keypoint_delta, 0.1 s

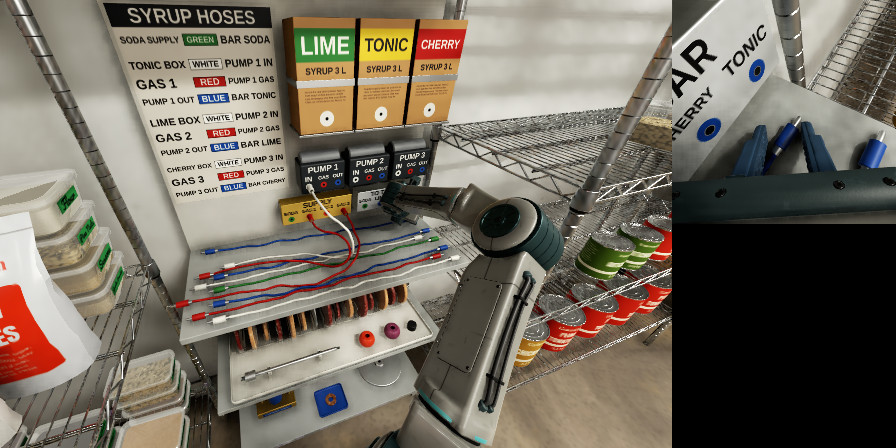R 235 513 800, 34 69 64, 83 11 -55, 35. Base. Head -23 34. Camera 532, 0 56 83, 100 0 0

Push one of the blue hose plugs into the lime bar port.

R500500500529504481471496519 B500500500
